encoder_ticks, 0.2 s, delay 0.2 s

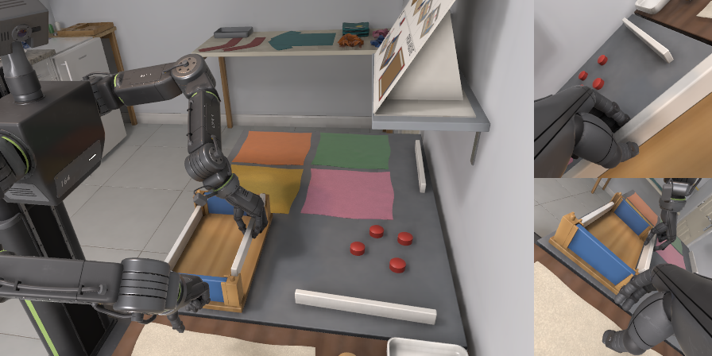R joints 102 61 -112 75 136 -73 -84, 526 -336 126, 0 0 -100, 5 100 0, 33, tips 12 16 104, 20 62 106, 6 62 105, -9 34 55, -18 32 50. L joints 102 6 -116 86 67 -64 92, 568 -43 86, -5 1 -100, -100 -3 5, 9, tips 13 -28 104, 20 -49 106, 5 -50 105, -9 -36 47, -18 -35 43. Torso joints 643. Base. Camera 814 -796 713, -21 83 -52, 98 21 -7
3211,2739,770,2897,3600,1217,1093,33,12,16,104,20,62,106,6,62,105,-9,34,55,-18,32,50,3213,2120,727,3028,2813,1324,3093,9,13,-28,104,20,-49,106,5,-50,105,-9,-36,47,-18,-35,43,643,0,0,2048

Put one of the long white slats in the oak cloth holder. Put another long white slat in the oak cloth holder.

3211,2739,770,2897,3600,1217,1093,33,13,16,104,20,62,106,6,62,105,-9,34,56,-18,33,50,3216,2116,708,3062,2746,1319,3159,0,15,-46,98,18,-38,102,5,-42,102,-9,-36,47,-18,-35,42,643,0,0,2048
